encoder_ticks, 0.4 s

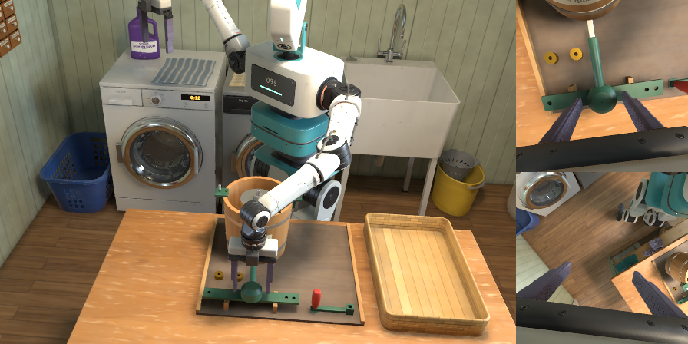R joints -1 138 25 86 -40 109 -164, 343 -375 530, 0 0 -100, 0 100 0, 128. L joints 87 34 -109 44 -77 74 -130, 605 377 82, 0 0 -100, -66 75 0, 82. Torso joints 397. Base. Camera 1353 1078 1139, -61 -57 -55, -70 71 4
2038,3623,2331,3025,1593,3285,185,128,3035,2437,809,2549,1175,2889,567,82,397,0,0,2048

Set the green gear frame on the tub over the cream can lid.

2038,3622,2331,3025,1593,3285,185,128,3007,2424,811,2526,1174,2867,558,82,397,0,0,2048
